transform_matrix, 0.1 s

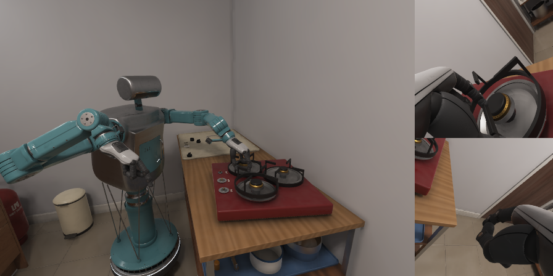R 403 -440 233, 0 0 -100, 99 -17 0, 0, tips 32 78 95, 29 110 121, 5 40 64. L 695 -99 152, 17 -7 -98, -90 39 -18, 31, tips 17 -16 125, 17 -79 126, 6 -45 63. Base. Camera 817 -869 529, -33 90 -29, 94 33 -5
right matrix: 0.165 0.986 0.003 0.403 0.986 -0.165 -0.001 -0.440 -0.001 0.003 -1.000 0.233; gripper: 0.000; thumb: 0.032 0.078 0.095; index: 0.029 0.110 0.121; middle: 0.005 0.040 0.064
left matrix: -0.395 -0.903 0.171 0.695 -0.919 0.389 -0.069 -0.099 -0.004 -0.184 -0.983 0.152; gripper: 0.031; thumb: 0.017 -0.016 0.125; index: 0.017 -0.079 0.126; middle: 0.006 -0.045 0.063
base: 0.000 0.000 0.000

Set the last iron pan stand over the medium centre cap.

left matrix: -0.395 -0.901 0.179 0.695 -0.919 0.388 -0.074 -0.099 -0.003 -0.194 -0.981 0.134; gripper: 0.016; thumb: 0.020 -0.049 0.116; index: 0.019 -0.045 0.116
